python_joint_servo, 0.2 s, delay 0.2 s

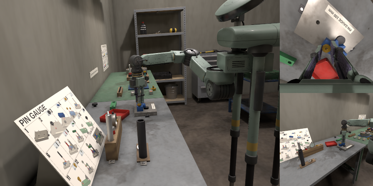R joints 75 112 -85 103 -68 90 163, 677 -162 76, 0 0 -100, -73 69 0, 24. Torso joints 607. Base. Camera 448 1100 446, 17 -95 -25, -99 -16 -7
arm.servo_j([1.301, 1.950, -1.486, 1.803, -1.182, 1.563, 2.846])
arm.gripper.move(0.024)
torso.move(0.607)
base.move(0.000, 0.000, 0.000)

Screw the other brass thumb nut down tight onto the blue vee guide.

arm.servo_j([1.298, 1.960, -1.496, 1.800, -1.174, 1.553, 2.923])
arm.gripper.move(0.014)
